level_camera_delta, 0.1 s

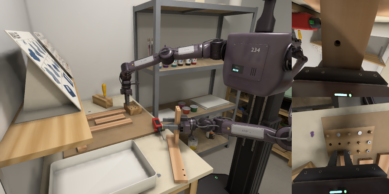R -146 494 1170, 0 100 1, 44 1 -90, 20. L 99 445 768, -100 0 7, -7 1 -100, 59. Base. Camera 574, 0 36 93, 100 1 0

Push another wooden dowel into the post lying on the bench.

R500500500500500500480 L500501501500500501490 B500500500
